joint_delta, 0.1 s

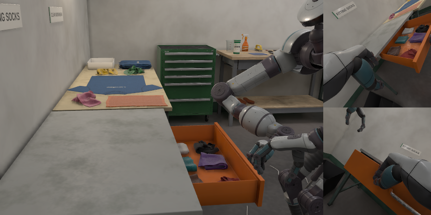R joints 88 20 -123 125 -40 -93 103, 465 146 722, 61 28 -74, 67 31 67, 0, tips 21 51 153, 31 65 155, 6 64 153. L joints 145 103 -123 115 107 -40 -35, 568 507 902, 17 -12 -98, -80 57 -20, 64, tips 21 -16 153, 30 -100 155, 6 -100 155. Torso joints 395. Base. Camera 1049 1321 1394, -13 -94 -30, -99 13 1

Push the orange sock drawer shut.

R505503503490500509507500t500501499i499497499m500501500 L500500500500500500500501t500500500i500500500 B500500500
